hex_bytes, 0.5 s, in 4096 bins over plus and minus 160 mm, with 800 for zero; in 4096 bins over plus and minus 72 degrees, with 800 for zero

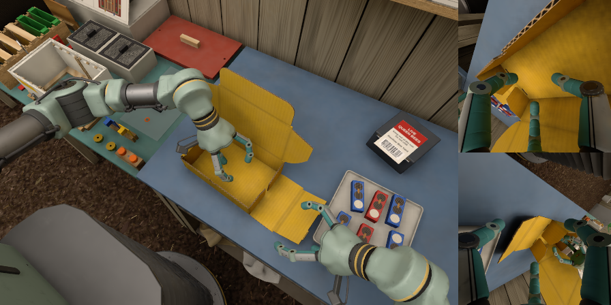R 129 655 133, -51 74 44, -61 -67 43, 108, tips 0 -62 146, 53 31 147, -54 31 146. L -24 672 317, 35 88 -32, -66 47 58, 63, tips 0 40 146, 34 -20 146, -34 -20 147. Base. Camera 1524, -5 88 47, 100 5 0

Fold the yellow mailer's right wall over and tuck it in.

7FF7F08097F680581D3CE80080080080080080080080080080485B8BD8008008008D7800800800800800800800800800800800800
